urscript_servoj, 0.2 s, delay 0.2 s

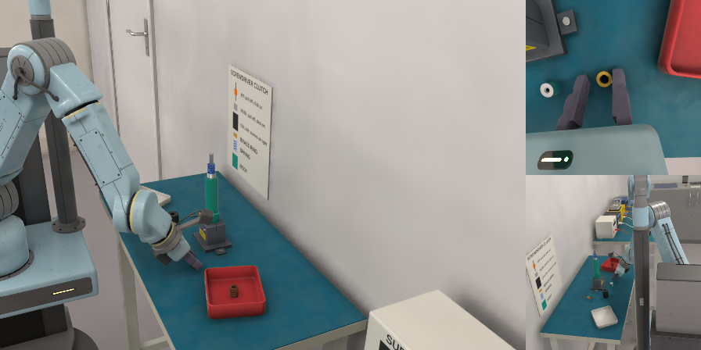R joints -41 29 -3 119 72 36 48, 397 391 19, -1 62 -79, 100 0 -1, 30. Torso joints 319. Base. Camera 1323 72 669, -81 42 -41, 44 90 3
servoj([-0.7203, 0.5126, -0.0554, 2.0805, 1.2523, 0.6302, 0.8321])
rq_move(149)
set_torso([0.319])
set_base([0.000, 0.000, 0.0000])

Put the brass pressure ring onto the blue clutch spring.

servoj([-0.7219, 0.5140, -0.0516, 2.0853, 1.2668, 0.6245, 0.8221])
rq_move(255)
